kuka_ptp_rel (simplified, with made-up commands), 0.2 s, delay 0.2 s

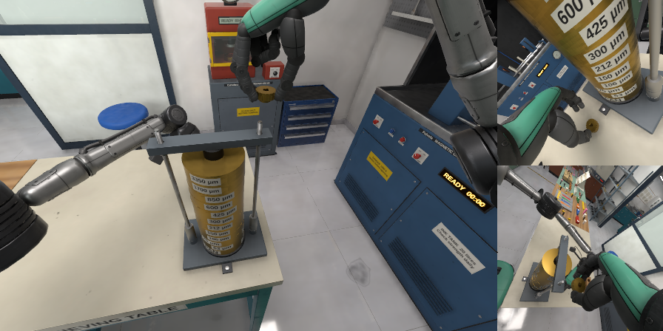R joints 84 40 -38 107 97 -98 -2, 427 -96 1182, -1 0 -100, 37 93 0, 22, tips 14 25 124, 23 61 125, 5 63 125, -10 43 56, -22 41 51. L joints 77 16 -75 59 107 -78 -79, 526 -13 865, 0 -2 -100, 42 91 -2, 44, tips 14 -17 125, 23 -76 125, 7 -76 125, -10 -40 66, -21 -39 60. Torso joints 252. Base. Camera 136 -16 1310, 72 -15 -68, -18 -98 2

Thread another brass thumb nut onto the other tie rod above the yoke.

R: GRIP(7.3)
L: PTP_REL {A1 -0.88, A2 -1.03, A3 0.00, A4 -2.57, A5 -0.37, A6 0.25, A7 -1.98}
L: GRIP(44.2)
